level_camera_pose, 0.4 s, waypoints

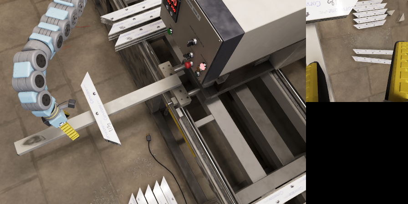R -271 1109 328, 35 92 -14, 49 -31 -81, 92. Base. Camera 2293, 5 93 37, 100 -5 0
R432777332535592486549469419092 B500500500

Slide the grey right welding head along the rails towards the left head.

R443782330559575468526446420092
